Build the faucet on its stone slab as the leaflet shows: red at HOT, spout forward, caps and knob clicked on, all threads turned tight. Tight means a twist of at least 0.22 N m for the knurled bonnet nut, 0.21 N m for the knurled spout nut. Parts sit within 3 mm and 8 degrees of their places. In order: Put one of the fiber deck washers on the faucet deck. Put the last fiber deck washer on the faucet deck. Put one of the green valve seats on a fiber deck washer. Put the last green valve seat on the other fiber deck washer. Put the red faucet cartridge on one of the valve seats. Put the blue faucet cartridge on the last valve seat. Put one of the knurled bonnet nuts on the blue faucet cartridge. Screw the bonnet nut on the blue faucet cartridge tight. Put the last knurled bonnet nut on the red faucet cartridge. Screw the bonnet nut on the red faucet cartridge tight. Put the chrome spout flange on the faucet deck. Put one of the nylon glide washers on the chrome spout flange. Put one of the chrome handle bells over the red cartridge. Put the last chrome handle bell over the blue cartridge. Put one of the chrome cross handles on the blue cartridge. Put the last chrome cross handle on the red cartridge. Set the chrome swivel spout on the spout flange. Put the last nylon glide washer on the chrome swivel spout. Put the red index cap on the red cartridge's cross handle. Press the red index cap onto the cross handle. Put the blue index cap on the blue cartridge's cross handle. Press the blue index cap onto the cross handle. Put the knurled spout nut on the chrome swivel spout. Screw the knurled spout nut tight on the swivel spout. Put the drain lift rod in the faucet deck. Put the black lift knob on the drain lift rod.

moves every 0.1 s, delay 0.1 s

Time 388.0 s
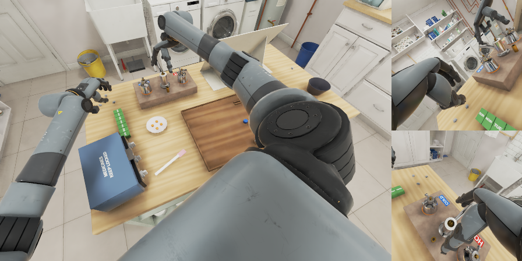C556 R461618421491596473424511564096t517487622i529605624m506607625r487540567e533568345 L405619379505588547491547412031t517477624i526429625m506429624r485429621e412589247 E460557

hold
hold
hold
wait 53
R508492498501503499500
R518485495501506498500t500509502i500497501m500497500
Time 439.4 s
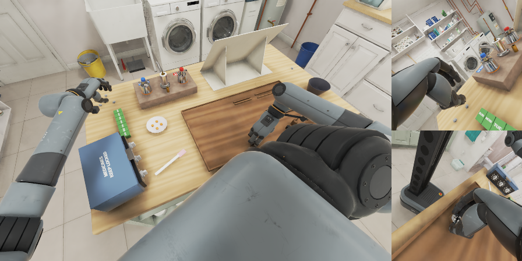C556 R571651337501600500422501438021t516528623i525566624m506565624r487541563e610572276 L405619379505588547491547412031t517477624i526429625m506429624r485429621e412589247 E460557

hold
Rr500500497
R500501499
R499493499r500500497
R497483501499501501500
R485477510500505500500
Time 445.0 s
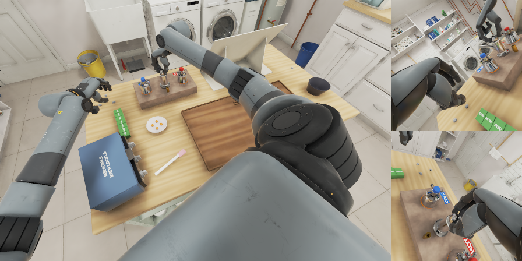C556 R460622420500600499415500553021t517528623i525565624m506565623r486543557e539578341 L405619379505588547491547412031t517477624i526429625m506429624r485429621e412589247 E460557

R500502500500506500500t504531488i499485495m500487494
R500502500500515500500m500486494
R500502500499525500500
R500503500499535500500
R500503500499542499500i499484495
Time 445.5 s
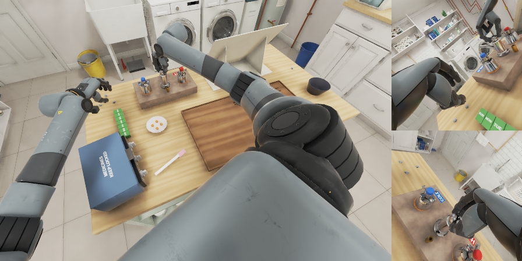C556 R461622420499600499433500574020t516528623i525565624m506565623r486543557e541580340 L405619379505588547491547412031t517477624i526429625m506429624r485429621e412589247 E460557

R500503500500545499500
R500503501500546499500
R500503501499547500500
R500503501499546500500e461494497
R500504501499546499500
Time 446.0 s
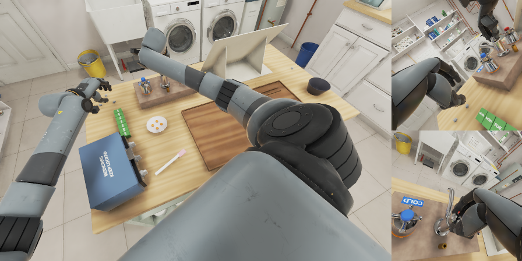C556 R460622420498600499518501598020t516528623i525565624m506564623r486543557e525583337 L405619379505588547491547412031t517477624i526429625m506429624r485429621e412589247 E460557

R501504501499544498500
R501504500499534499500
R501504500500522499500t503524492i499489497m500490496
Rt501508498i500496499m500496499
R501504500500499500500t500499500i500501500m500501500
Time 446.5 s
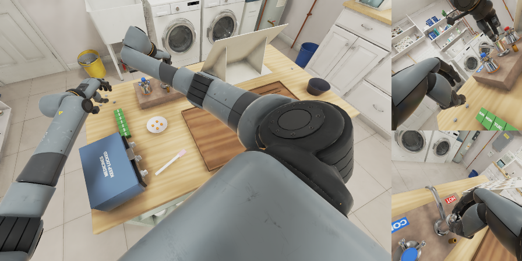C556 R460622420499600500565501576021t516528623i525565624m506565623r486543557e507576335 L405619379505588547491547412031t517477624i526429625m506429624r485429621e412589247 E460557

R501504500500484500500t500499500i500501500m500501500
R501503500500471500500t500498500i500502500m500502500
R502501500500460500500t500498500i500502500m500502500e549519506
R501499500500452500500t500496500i500503500m500504500
R501499499501448500500
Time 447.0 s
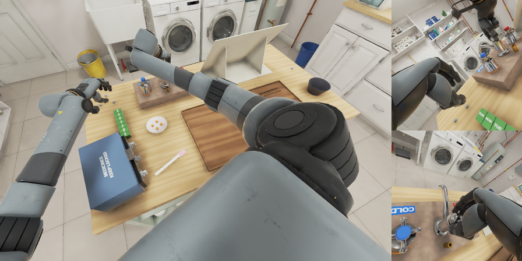C556 R460623420500600499522501598027t516525623i525569624m506567623r486543557e521582336 L405619379505588547491547412031t517477624i526429625m506429624r485429621e412589247 E460557

R501498499501447501500t500498500i500501500m500501500
R500499500501447501500t500499500m500500501r500499504e533492506
R500499501500448501500m500501501r500498506
R500499500500450501500i500501500r500498507
R500499500500453501500t501502500i500499500m500499500r500499507
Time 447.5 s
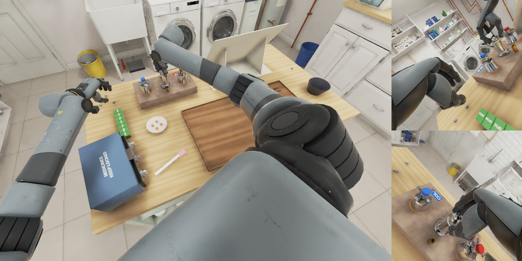C556 R461623420501600499432501573031t516522623i526570625m506570624r487541561e540581339 L405619379505588547491547412031t517477624i526429625m506429624r485429621e412589247 E460557

R500499501500463501500t501507500i500496500m500495500e489480509
R499498500500475502500t500510500i499492500
Rt500504500i500495500m500495500
R500499500500500500500t500500499i500499500m500499500
R500499500500513500500t501510497i500496498m500495498r500500499
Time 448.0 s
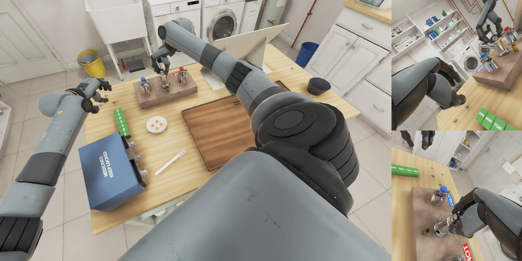C556 R460623420500600499406500534024t517526624i525566625m506566625r487540567e537574343 L405619379505588547491547412031t517477624i526429625m506429624r485429621e412589247 E460557

R501500500499526500500t502523493i499491497m500490496r500500497
R501500500499539500500t504533488i499485495m500486494e511520490
R500500500500547500500t504531488r500500497
R500500500500551500500i499484495m500485494r500500497
R500500501499552500500r500500497
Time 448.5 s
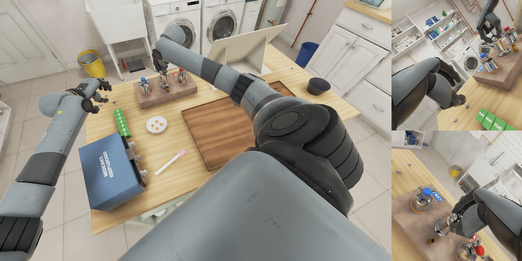C556 R460623420499600499452501588020t517530623i525566624m506565624r487540563e539582339 L405619379505588547491547412031t517477624i526429625m506429624r485429621e412589247 E460557

R500500501499553499500i499483495r500500497
R500500501499553499500r500500497
R501501501499553499500
R501501500499551499500m500486494r500501497
R501501500499541498500
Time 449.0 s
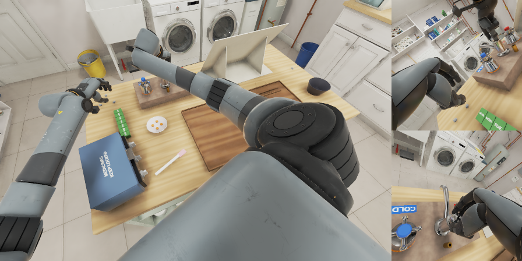C556 R460623420498600499537501593020t517529623i525565624m506564624r487541559e522583337 L405619379505588547491547412031t517477624i526429625m506429624r485429621e412589247 E460557

R501501499499526499500t503527490i499487496m500489495
R501501499500512499500t501511497i500494498m500495498r500500501
R501501499500501500500t500499500i500501500m500500501r500499502
R501501499500486500500t500499500m500501500
R501500500500473500500t500498500i500501500m500501500
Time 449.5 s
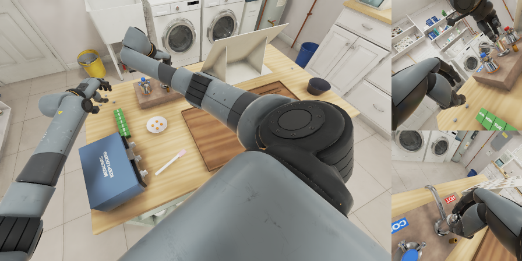C556 R461623420500600500559500581023t517526624i525567625m506565624r487541559e510578335 L405619379505588547491547412031t517477624i526429625m506429624r485429621e412589247 E460557

R501500500500461500500t500498500i500502500m500503500e548519506
R501500500500452501500t500496500i500504500m500505500
R501500499500448501500t500496500m500505500r500500504
R500499499501447501500t500497500r500500505
R499498500501447501500t500499500r500500506
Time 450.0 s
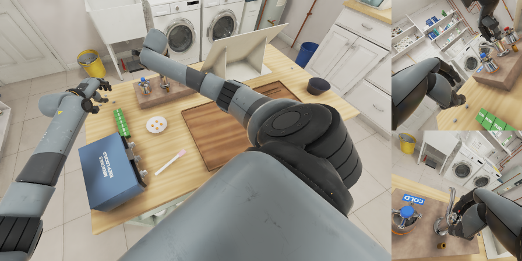C556 R460623420500600499478501597033t517522624i526571625m506571624r487540562e534585337 L405619379505588547491547412031t517477624i526429625m506429624r485429621e412589247 E460557

R499498500501447501500t500501500r500500504
R499498500501449501500t500501500
R500499500500451501500t500501500i500499500r500500502
R500498500500460501500t500506500i500495500m500494500r500500501e491477511
R499497500500472502500t500510500m500490500
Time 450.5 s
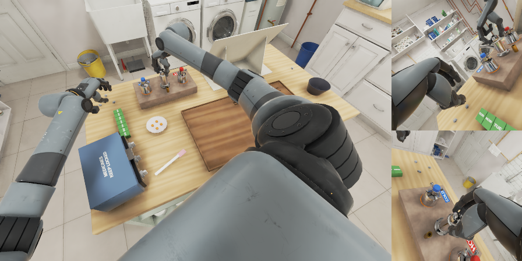C556 R461624420501600499410501544030t517523624i526570625m506570625r487540567e538576342 L405619379505588547491547412031t517477624i526429625m506429624r485429621e412589247 E460557

R499497500500486501500t500505500i500495500m500495500
R499498499500497501500t500499500i499495500m500500499
R500499500500510500500i499494500
R500499500500524500500t501510498i500497499m500494499r500500499
R500500499500536500500t502523494i499493497m500489497r500500497e513519492
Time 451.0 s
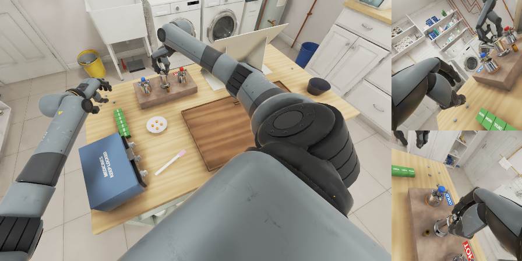C556 R460623420500600499412500548023t517526624i525564625m506566624r487540567e539576342 L405619379505588547491547412031t517477624i526429625m506429624r485429621e412589247 E460557

R501500500499546500500t503532488i499488495m500485494
R501501500499551500500t504533487i499486495m500483493r500500497
R501501501500552500500t503531487i499485495m500482492r500500497
R501501501500552500500r500500497
R501501501499553499500r500500497
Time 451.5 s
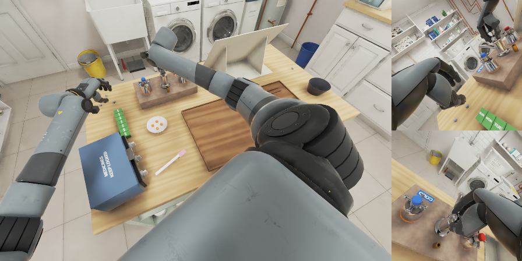C556 R460623420499600499485501599019t517530623i525564624m506566624r487540562e534584337 L405619379505588547491547412031t517477624i526429625m506429624r485429621e412589247 E460557

R501501501499553499500r500500497
R501501501499552499500
R502501500499543499500r500501497
R502501499500529499500
R502501499500515500500
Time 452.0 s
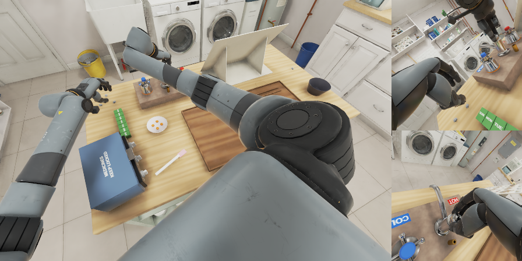C556 R461623420500600500563500578019t517529623i525564624m506565624r487541558e508577335 L405620379505588547492547412031t517477624i526429625m506429624r485429621e413589247 E460557

R502501499r500501499
R502501499499501500500
hold
hold
R502501499500499501500t502529488i499487495m500483493r500501500
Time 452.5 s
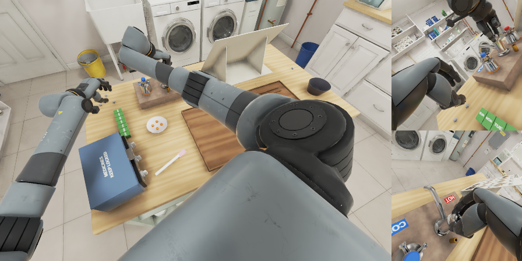C556 R460623420500600499567500574019t518529623i525564624m506565624r487542557e505575334 L405619379505588547491547412031t517477624i526429625m506429624r485429621e412589247 E460557

R502501499500497501500t501515496i500493498m500492497
R502502499499494501500t500499500i500500501m500499500r500499500
R502502499499483501500i500501500m500501500r500499500
R502501499500470500500t499499500i500501500m500502500
R502501500501458500500t499499500i500502500m500503500
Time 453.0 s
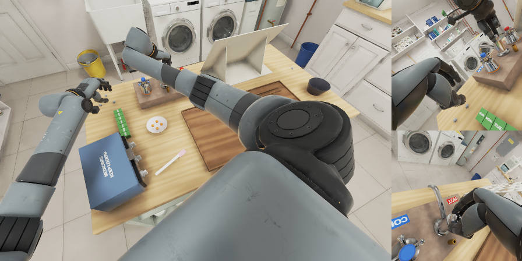C556 R461623420500600499547500588024t519526624i525566625m506566624r487542557e515581335 L405619379505588547491547412031t517477624i526429625m506429624r485429621e412589247 E460557

R501500500500450501500t499498499i500503499m500504500e554515505
R500499500500447501500t499496499i501505499m500506500r500499504
R499499499500446501500m500503500r500498506
R498499499501446502500t499498500i500502500r500498506
R498498499501447502500i500500501r500500506
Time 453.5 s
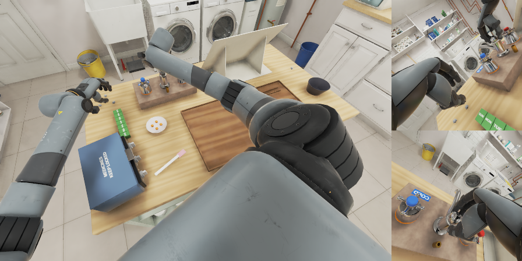C556 R461624420501600499456502590034t517522623i526571624m506572624r487540562e537584338 L405619379505588547491547412031t517477624i526429625m506429624r485429621e412589247 E460557

R498497499501448502500 L499500499
R498497499501451502500t500501500m500499500r500500503e498477513
R499497500501461502500t500507500i499495500m500494500r500500502
R500496501501474502500t500511501i499494500m500490501 L500500501
R499497499500487502500t500509500m500496500
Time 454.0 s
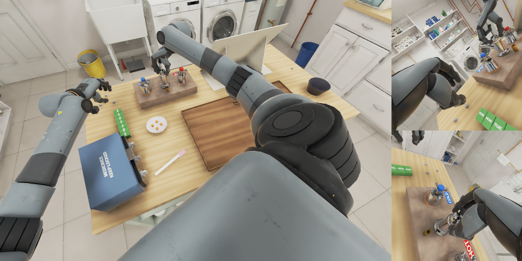C556 R461624420501600499406501535024t517526624i525568625m506567625r487540567e536575342 L405619379505588547491547412031t517477624i526429625m506429624r485429621e412589247 E460557

R499498499500499501500t500498500i500497500m500498500
R500499500500513500500t501509497i500495499m500496498r500500499
R499499500500527500500t502522493i499489497m500490496r500500497
R500499499500539500500t504533487i499484494m500485493e512521490
R500499499500547500500r500500497
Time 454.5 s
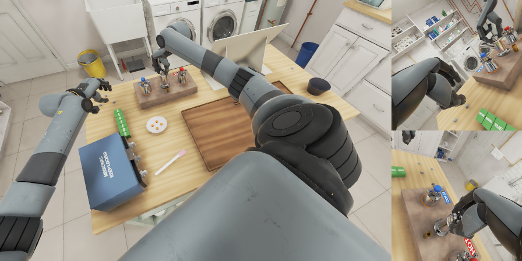C556 R461624420500600499418501557021t516528623i525566625m506565624r487540565e539577341 L405619379505588547491547412031t517477624i526429625m506429624r485429621e412589247 E460557

R499499500500551500500t505532487i499483494m500484493r500500497 L500500499
R499499500500552500500t505531488r500500497
R500499500500552500500m500485494r500500497
R500499501499552499500
R500500501499552499500r500500497
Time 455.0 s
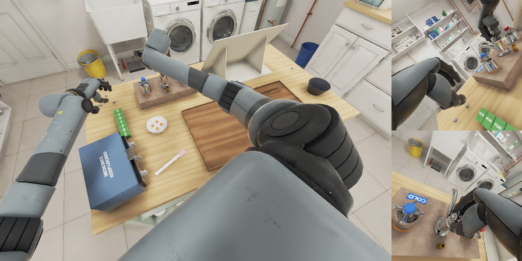C556 R461623420499600498509502600020t516528623i525565624m506564624r487540560e527585336 L405619379505588547491547412031t517477624i526429625m506429624r485429621e412589247 E460557

R500500500500552499500
R500500500500541499500
R500500500499526499500t504528490i499486496m500488495r500501499
R501500500499512499500t502512497i500494499m500495498
R501500500500501499500t500499500i500501500m500500499r500500501
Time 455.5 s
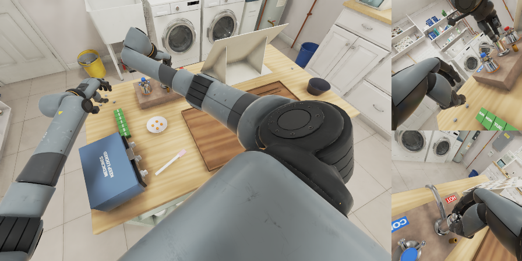C556 R461623420499600499565501576020t516528623i525565625m506564624r487541558e508577334 L405619379505588547491547412031t517477624i526429625m506429624r485429621e412589247 E460557

R501500500500486500500t500499500m500501500
R501500500500473500500t500499500i500502500m500502500
R501499500500461500500t500498500i500502500m500502500e548520506 L501499500
R500499500500453501500t500496500i500504500m500504500
R500500499501449501500t500495500i500505500m500505500r500499504
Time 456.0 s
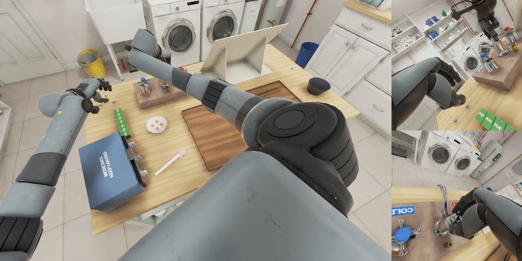C556 R461623420500600499525501597026t516525624i525568625m506566624r487541559e519583336 L405619379505588547491547412031t517477624i526429625m506429624r485429621e412589247 E460557

R500499499501448501500t501497500i500502500r500499506
R500499500500447501500t501499500
R500499500500448501500t501501500r500501504
R500499500501449501500
R500499500500450501500t500502500i500498500m500499500e499476512
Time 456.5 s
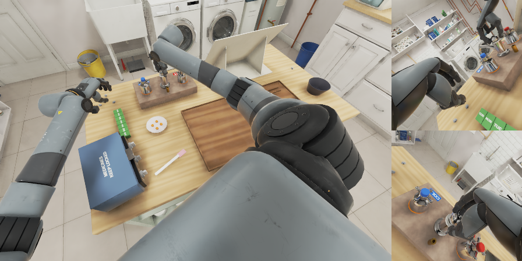C556 R461623420501600499427501569033t517522624i526571625m506571624r487540566e539582339 L405619379505588547491547412031t517477624i526429625m506429624r485429621e412589247 E460557

R500498501500460501500t500506500i499494500m500494500r500500501
R499498501500473502500m500490500
R499499500500487501500t500505500i499494500m500495500
R500499499500498500500t500501500i500498500m500499500
R501499499499512500500t501514496i499493498m500496498r500500498
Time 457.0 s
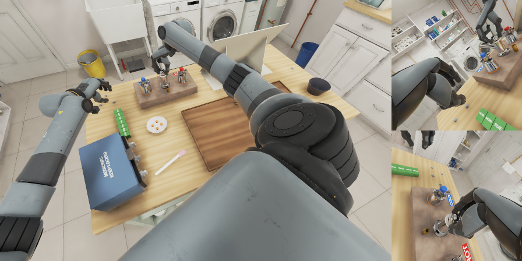C556 R461623420500600500405500532024t517526624i525566625m506565625r487540567e535575342 L405619379505588547491547412031t517477624i526429625m506429624r485429621e412589247 E460557

R501500499499526500500t502526491i499488496m500489495r500500497
R500500500499538500500t503527490i499487495m500488494e513518491
R500499500500547500500t503523492m500489495r500500497
R500499500500551500500t504526490i499486495m500487494r500500497
R500499500499552500500t504528489i499484495m500486494
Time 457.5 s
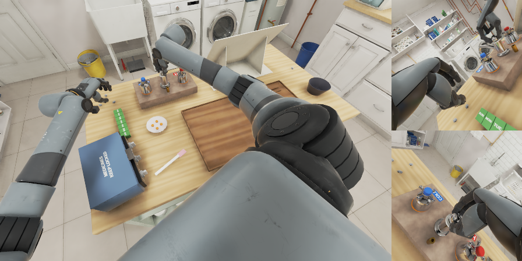C556 R461623420500600499451501587020t516529623i525566624m506565624r487540562e539583338 L405619379505588547491547412031t517477624i526429625m506429624r485429621e412589247 E460557

R501500501499552500500t504529489m500485494r500500497
R501500501500553499500
R501500501499553499500m500486494r500500497
R501500500499552499500t504529488r500501497
R501500500500541499500
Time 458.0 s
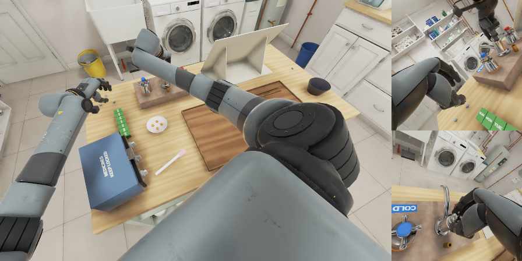C556 R461623420499600499536502593020t516529623i525565624m506564624r487540559e522584336 L405619379505588547491547412031t517477624i526429625m506429624r485429621e412589247 E460557

R501500500500527499500t504527490i499486495m500488495
R501500499500513500500t501513497i499494498m500494498r500500501
R501500499500502500500t500499500i500501500m500501500r500499501
R501500500500488500500i500501500
R501500500500474500500t500499500i500501500m500502500
